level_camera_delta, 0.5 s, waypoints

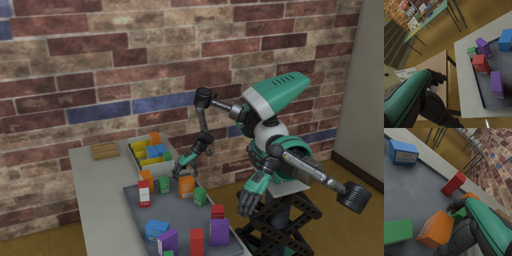R -33 978 1442, 0 100 1, -96 1 -27, 83, tips 15 -2 124, 23 96 126, 7 96 125, -10 40 66, -22 40 59. L 211 828 1038, 1 100 -1, 74 0 67, 96, tips 15 12 123, 21 -106 124, 4 -106 125, -13 -107 122, -28 -104 102. Base. Camera 1914, 0 44 90, 100 0 0

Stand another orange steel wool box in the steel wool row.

R501518500500500500499t500501500i500499500m500499500r500500500l500500500 L500500500 B500500500
